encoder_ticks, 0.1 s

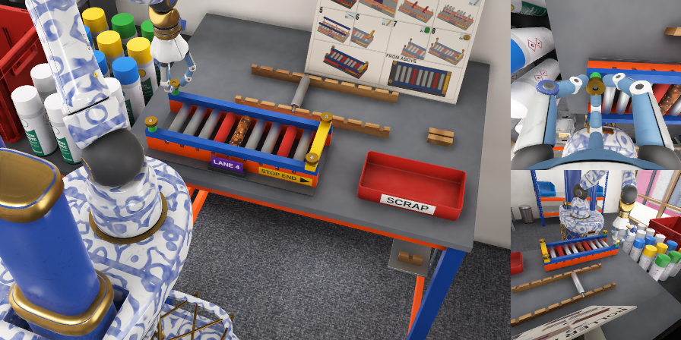R joints -58 39 -57 112 41 53 93, 467 101 102, -1 0 -100, -40 -92 1, 24, tips 0 -21 146, 17 10 146, -16 10 145. Torso joints 538. Base. Camera -529 -518 1077, 61 25 -75, 36 -93 -1
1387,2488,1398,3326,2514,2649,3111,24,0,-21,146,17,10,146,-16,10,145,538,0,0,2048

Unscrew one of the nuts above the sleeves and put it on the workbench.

1432,2446,1469,3329,2455,2617,2824,9,0,-14,143,8,4,141,-8,4,141,539,0,0,2048
